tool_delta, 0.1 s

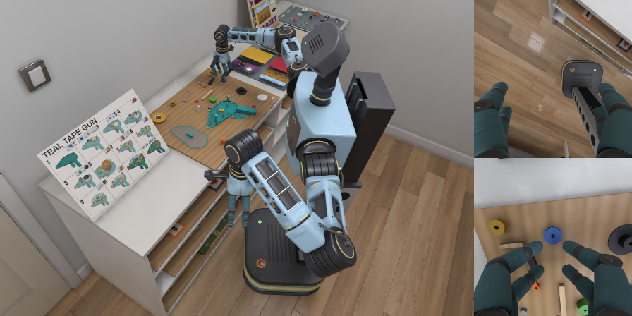R -24 1003 1470, 0 100 0, 80 0 -60, 24, tips 19 -20 131, 19 20 131, -19 20 131, -19 -21 131. L 47 766 518, 0 100 0, 2 0 100, 112, tips 19 66 131, 19 -66 131, -19 -66 131, -19 66 131. Base. Camera 1064, 4 75 66, 100 -6 0

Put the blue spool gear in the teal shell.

R500500516500500500501i500500500m500500500r500500500 L500500500 B500500500
